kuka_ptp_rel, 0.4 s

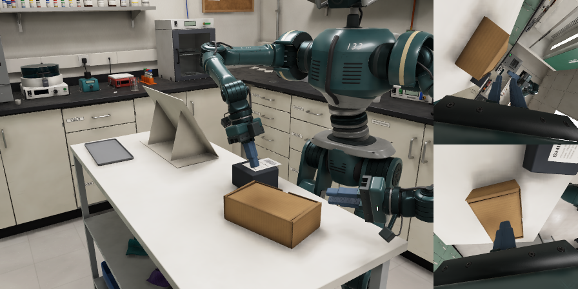R joints 94 26 -106 90 -74 59 -36, 480 -29 157, -3 34 -94, -100 -7 0, 0. L joints 17 52 -31 85 -38 60 -166, 465 213 129, 26 -96 -14, 40 -2 92, 18. Torso joints 487. Base. Camera 1242 634 555, -65 -69 -32, -73 69 -3

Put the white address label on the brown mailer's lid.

R: PTP_REL {A1 -0.63, A2 6.33, A3 0.93, A4 4.49, A5 5.27, A6 -1.48, A7 2.02}
R: GRIP(15.2)
L: PTP_REL {A1 -0.07, A2 0.11, A3 -0.05, A4 0.47, A5 -0.14, A6 -0.38, A7 0.17}
